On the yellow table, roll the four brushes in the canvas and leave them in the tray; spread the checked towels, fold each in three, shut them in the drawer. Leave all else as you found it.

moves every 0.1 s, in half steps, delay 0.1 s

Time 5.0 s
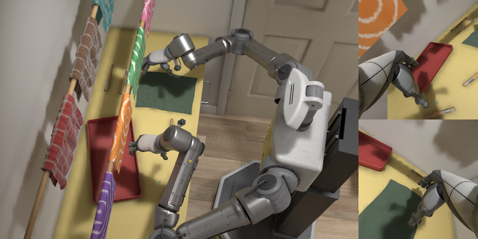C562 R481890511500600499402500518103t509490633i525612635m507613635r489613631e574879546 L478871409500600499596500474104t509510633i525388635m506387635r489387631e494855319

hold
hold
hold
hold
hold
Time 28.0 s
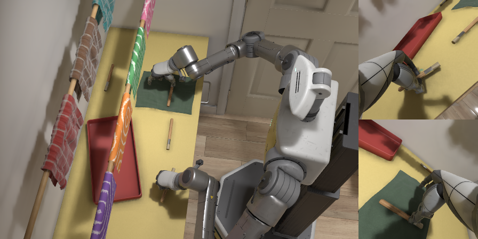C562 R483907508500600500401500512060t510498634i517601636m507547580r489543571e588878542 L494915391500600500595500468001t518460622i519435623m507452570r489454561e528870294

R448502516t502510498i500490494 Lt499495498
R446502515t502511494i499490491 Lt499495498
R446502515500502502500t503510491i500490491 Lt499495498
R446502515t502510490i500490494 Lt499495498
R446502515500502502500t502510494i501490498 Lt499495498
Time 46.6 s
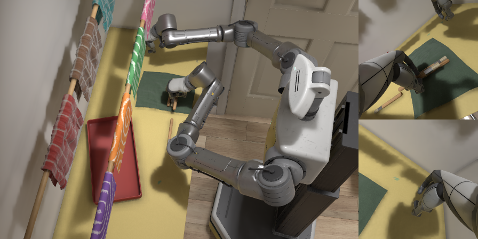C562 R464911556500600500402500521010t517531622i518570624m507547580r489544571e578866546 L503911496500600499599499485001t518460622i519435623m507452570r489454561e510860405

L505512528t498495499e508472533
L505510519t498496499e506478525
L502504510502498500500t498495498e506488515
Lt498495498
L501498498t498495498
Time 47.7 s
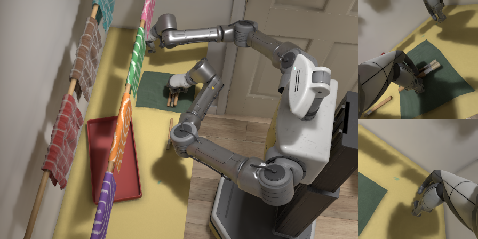C562 R464911556500600500402500521010t517531622i518570624m507547580r489544571e578866546 L504915504500600500599500486001t518460622i519435623m507452570r489454561e512854412

R501496496 L501498496t498495498
Lt498495498
Lt498495498
Lt498495498
Lt498495498
Lt498495498
L501500498t498495498e499492504
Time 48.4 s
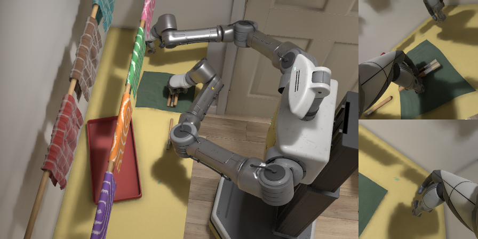C562 R464911556500600500402500521010t517531622i518570624m507547580r489544571e578866546 L503915503500600500599500486001t518460622i519435623m507452570r489454561e512854412

L501502496t498495499e495484505
L501504496t498496499e495484505
L500504498t498495498e499488506
Lt498495498
L501498498t498495498
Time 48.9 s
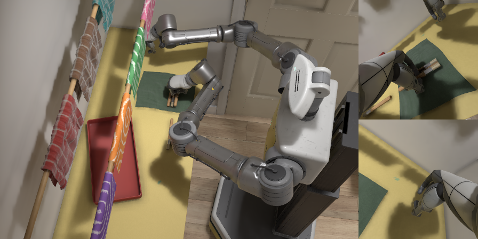C562 R464911556500600500402500521010t517531622i518570624m507547580r489544571e577866546 L503917503500600500599500486001t518460622i519435623m507452570r489454561e511851412

Lt498495498
Lt498495498
Lt499497499i501503499
Lt500499500i500501500
Lt500501500i500499500
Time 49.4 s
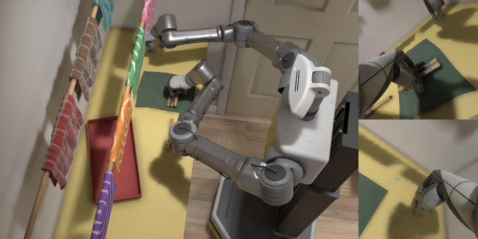C562 R464911556500600500402500521010t517531622i518570624m507547580r489544571e578866546 L503917503500600500599500486001t518460622i519435624m507452570r489454561e510851412

hold
Lt500501500i500499500
Lt500501500i500499500
Lt499504500i499496500
Lt499508500i499494500m500501504r500501504
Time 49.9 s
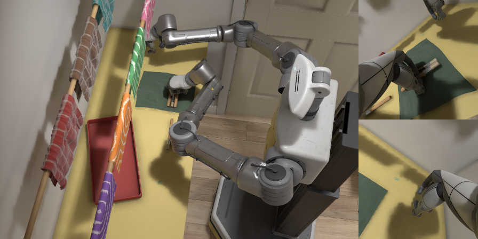C562 R464911556500600500402500521010t517531622i518570624m507547580r489544571e578866546 L503917503500600500599500486003t518462622i519433624m507452570r489454561e510851412

Lm500500506r500502506
Li500498500m500500507r500502507
Lm500500506r500501505
Lr500501504
Lm500500503
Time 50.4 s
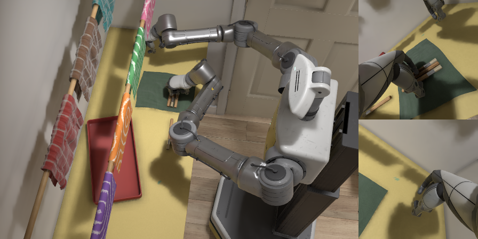C562 R464911556500600500402500521010t517531622i518570624m507547580r489544571e578866546 L503917503500600500599500486014t516470622i518428624m507453577r489456569e510851413

hold
hold
hold
L501490498e497488505
L501484498e493476506
L501476496e491470504
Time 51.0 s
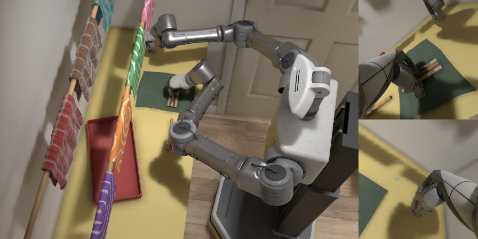C562 R464911556500600500402500521010t517531622i518570624m507547580r489544571e578866546 L503916503500600500599500486014t516470622i518428624m507453580r489457571e510850413

L500474492e490472500
L498478484e485470495
L495484472e478470487
L494488450e468470471
L489488429500498500500e459478450
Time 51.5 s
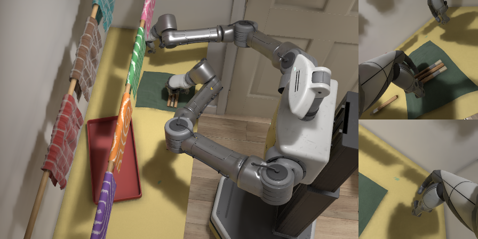C562 R464911556500600500402500521010t517531622i518570624m507547580r489544571e577866546 L503911499500600500599500486014t516470622i518428624m507453580r489457571e506842411

L487490413e458492436
L486494407e460500429
L487496411e464498428
L488500416498498500500e469496431
L489502420
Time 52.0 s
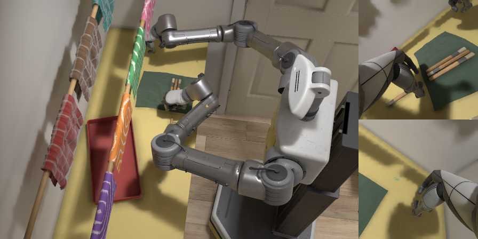C562 R464911556500600500402500521010t517531622i518570624m507547580r489544571e578866546 L499909478500600501599500487014t516470622i518428624m507453580r489457571e495839394

L487504421498498499500
L488504425
L489506429500498498500e484496440
L491508438500498500500
L492508450
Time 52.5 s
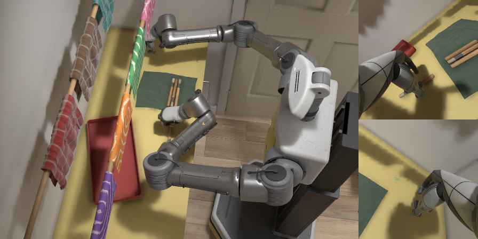C562 R464911556500600500402500521010t517531622i518570624m507547580r489544571e578866546 L496911459500600501599500488014t516470622i518428624m507453580r489457571e489839377

L495514462
L497518472
L500518482
L500514492
hold
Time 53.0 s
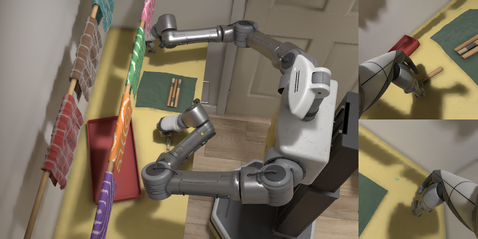C562 R464911556500600500402500521010t517531622i518570624m507547580r489544571e578866546 L495915451500600500599500488014t516470622i518428624m507453580r489457571e489841368

L501502498
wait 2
L501500498
L501504498
L501508498
L504510499
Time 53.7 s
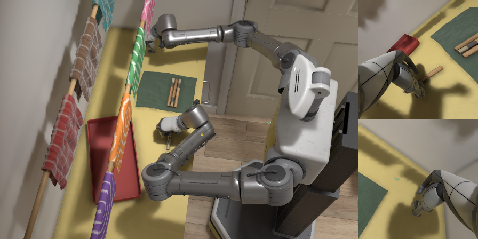C562 R464911556500600500402500521010t517531622i518570624m507547580r489544571e578866546 L495916451500600500599500489014t516470622i518428624m507453580r489457571e489842368

L504510499
L501510498
L500512498
L500512498
L501508498e501500504
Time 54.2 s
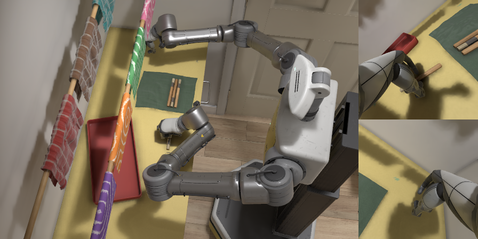C562 R464911556500600500402500521010t517531622i518570624m507547580r489544571e578866546 L495920451500600500599500489014t516470622i518428624m507453580r489457571e489844368

L501504498
L503502497
Li500501500
hold
L501502498
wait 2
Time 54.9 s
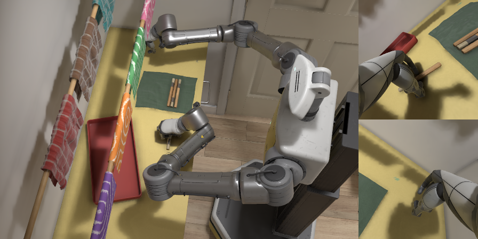C562 R464911556500600500402500521010t517531622i518570624m507547580r489544571e578866546 L495921451500600500599500489014t516470622i518428623m507453580r489457571e490844369

Lt501498500i500502501
Lt501495500i500505501
Li500505500
Lt501495500i501505500
Lt501495500i501505500
Lt501495500
Lt501495500i500504500
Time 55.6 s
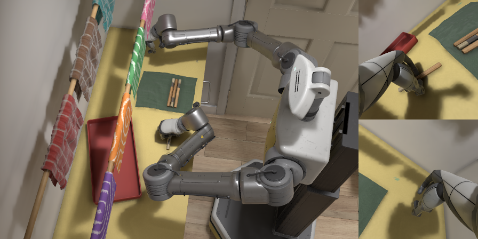C562 R464911556500600500402500521010t517531622i518570624m507547580r489544571e578866546 L495921451500600500599500489005t517464622i519433623m507453580r489457571e490844369

Lt500499500i500501500
Lt500497498i500504498m500500498r500500499
Lt500496498m500500496r500500497
Lt501495498i501505498
Lt500495499m500500497r500500497
Lt500495499m500500497r500500497
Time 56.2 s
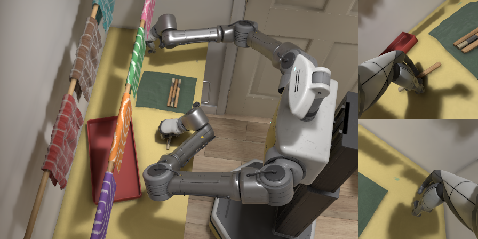C562 R464911556500600500402500521010t517531622i518570624m507547580r489544571e578866546 L495921451500600500599500489001t518461622i519435623m507453577r489457569e490844369

Lt500496499m500500497r500500497
Lt500496499m500500497r500500497
Lt500496499m500500497r500499497
hold
Lt500496499m500499497r500499498
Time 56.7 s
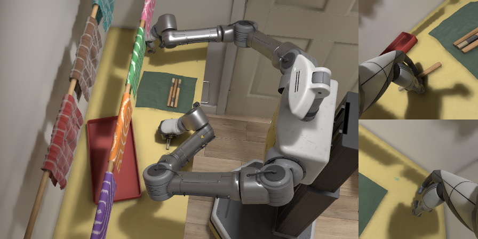C562 R464911556500600500402500521010t517531622i518570624m507547580r489544571e578866546 L495921451500600500599500489001t518461622i519435623m507453572r489456564e490844369

L501496498
L501492498t500496499r500498499
L501488498
L501484498
L500482498
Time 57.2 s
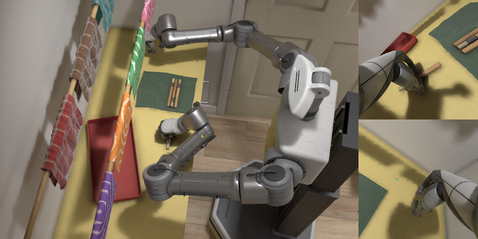C562 R464911556500600500402500521010t517531622i518570624m507547580r489544571e578866546 L495920451500600500599500488001t518461622i519435623m507452569r489454562e489844369

L500480500
L502482500
L501484498
L500484500
L501484506
